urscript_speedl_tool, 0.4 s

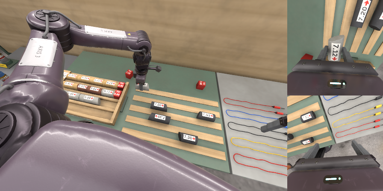R 484 395 87, 0 100 0, 90 0 -44, 110. L -11 544 428, 0 100 1, -16 1 -99, 47. Base. Head 26 57. Camera 652, 0 84 54, 100 0 0

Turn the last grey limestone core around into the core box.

speedl(in_tool([0.001, 0.000, 0.000, 0.00, 0.00, 0.00]), a=5) # right
rq_move(0) # right
speedl(in_tool([-0.072, 0.036, -0.008, -0.02, 0.00, -1.01]), a=5) # left
rq_move(186) # left
set_base([0.000, 0.000, 0.000])
set_head([0.00, 0.00])
